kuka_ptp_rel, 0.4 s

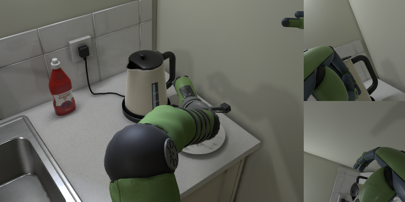R joints 28 -57 22 130 0 27 100, 381 -278 529, 92 38 -11, 33 -89 -32, 118, tips 15 -28 141, 23 110 144, 6 110 144. L joints -35 56 13 91 37 -50 -38, 690 -290 149, 60 -36 -72, -73 13 -67, 0, tips 22 -48 91, 15 -41 144, 6 -34 81. Torso joints 462. Camera 81 276 800, 62 -46 -63, -59 -81 0

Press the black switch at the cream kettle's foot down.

L: PTP_REL {A1 -1.25, A2 7.04, A3 -3.09, A4 -8.67, A5 -0.95, A6 2.99, A7 -5.06}
